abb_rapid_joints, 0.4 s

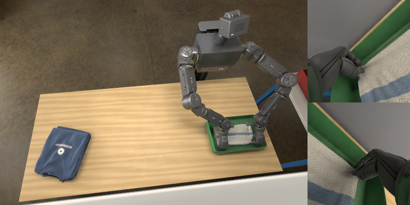R joints 77 5 -115 72 32 -57 99, 603 31 37, 14 0 -99, 99 1 14, 2, tips 13 29 104, 18 43 106, 3 44 108, -11 38 102, -23 39 92. L joints 81 48 -119 89 23 -35 90, 601 267 37, 14 0 -99, -99 0 -14, 0, tips 14 -30 104, 18 -42 105, 3 -38 105, -11 -38 102, -23 -40 92. Torso joints 761. Base. Camera 833 -502 1320, -44 5 -90, 10 100 1
T_ROB_R: MoveAbsJ [77.3,5.3,-115.2,71.9,32.0,-57.0,99.2], vmax, fine, tool0;
T_ROB_R: g_MoveTo 2.5;
T_ROB_R: Set_thumb [13.3,28.5,104.4];
T_ROB_R: Set_index [18.3,43.1,105.8];
T_ROB_R: Set_middle [2.8,44.2,107.6];
T_ROB_R: Set_ring [-10.5,38.0,102.0];
T_ROB_R: Set_little [-22.7,39.4,91.8];
T_ROB_L: MoveAbsJ [80.8,48.2,-118.6,88.7,23.0,-34.6,90.1], vmax, fine, tool0;
T_ROB_L: g_MoveTo 0.0;
T_ROB_L: Set_thumb [13.9,-29.6,103.7];
T_ROB_L: Set_index [18.3,-41.8,105.4];
T_ROB_L: Set_middle [3.0,-38.1,105.4];
T_ROB_L: Set_ring [-10.5,-38.2,101.8];
T_ROB_L: Set_little [-23.2,-39.7,91.9];
Set_torso [761.3];
Set_base [0.0,0.0,0.0];

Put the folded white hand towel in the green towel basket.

T_ROB_R: MoveAbsJ [77.3,4.6,-114.0,68.3,38.3,-54.7,93.4], vmax, fine, tool0;
T_ROB_R: g_MoveTo 0.3;
T_ROB_R: Set_thumb [18.7,66.7,82.5];
T_ROB_R: Set_index [14.6,18.6,92.0];
T_ROB_R: Set_middle [5.2,28.2,97.9];
T_ROB_R: Set_ring [-10.5,37.9,102.0];
T_ROB_R: Set_little [-23.1,40.2,91.8];
T_ROB_L: MoveAbsJ [83.7,45.7,-121.9,85.5,33.0,-32.5,84.2], vmax, fine, tool0;
T_ROB_L: Set_thumb [17.7,-64.0,83.7];
T_ROB_L: Set_index [13.9,-18.4,91.6];
T_ROB_L: Set_middle [4.7,-27.1,98.4];
T_ROB_L: Set_ring [-10.5,-38.4,102.2];
T_ROB_L: Set_little [-23.4,-40.4,91.9];
